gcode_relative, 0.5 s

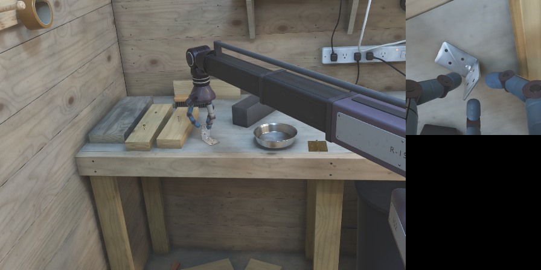R 640 -741 62, 0 0 -100, 65 -76 0, 33, tips 0 -24 146, 21 12 145, -21 12 145. Camera 360 645 687, 19 -88 -43, -98 -17 -8

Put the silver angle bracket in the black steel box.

G91 G1 X-0.6 Y0.4 Z0.0 A0.0 B0.0 C0.0 S19.5
M100 (thumb) 0.0 8.7 0.2
M100 (index) -7.4 -3.5 0.2
M100 (middle) 7.3 -3.7 0.2
